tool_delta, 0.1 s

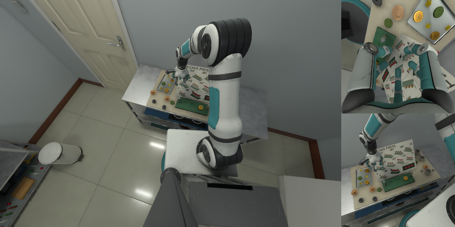R 75 716 589, 0 100 0, 68 0 74, 54, tips 0 -35 147, 33 -10 146, 21 28 147, -21 28 146, -34 -11 146. Base. Camera 962, 0 92 40, 100 0 0

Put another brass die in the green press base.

R501500500500500500499t500500500i500500500m500500500r500500500l500500500 B524514500
